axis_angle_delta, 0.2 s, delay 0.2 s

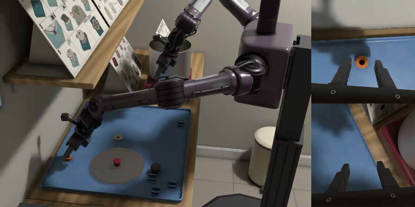R 485 -15 218, 37 -5 -93, -15 -99 -1, 52. L 703 438 51, 53 4 -85, 7 -100 0, 44. Base. Camera -27 1437 1008, 29 -80 -52, -94 -35 1

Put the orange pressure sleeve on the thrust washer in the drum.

right position: 0.1 0.0 0.0; rotation: 0.97 -0.12 -0.21 0.1
left position: 0.8 0.3 -2.8
base: 0.0 0.0 0.0
